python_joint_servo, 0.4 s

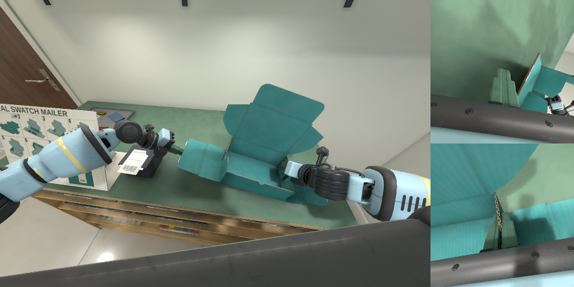R joints 63 77 -79 133 12 -57 -78, 441 -331 932, 75 0 -66, -24 -93 -27, 2. L joints 84 40 -79 92 98 -50 -133, 531 81 965, 14 -68 -72, 2 -73 68, 0. Torso joints 486. Base. Head -7 46. Camera 134 -9 1410, 69 -8 -72, -12 -99 0
right.servo_j([1.105, 1.340, -1.384, 2.323, 0.208, -1.000, -1.354])
right.gripper.move(0.002)
left.servo_j([1.466, 0.693, -1.377, 1.609, 1.713, -0.881, -2.329])
left.gripper.move(0.000)
torso.move(0.486)
base.move(0.000, 0.000, 0.000)
head.move(-0.119, 0.799)

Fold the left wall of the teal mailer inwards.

right.servo_j([1.132, 1.267, -1.396, 2.317, 0.241, -1.155, -1.444])
right.gripper.move(0.001)
left.servo_j([1.486, 0.644, -1.416, 1.634, 1.652, -0.845, -2.311])
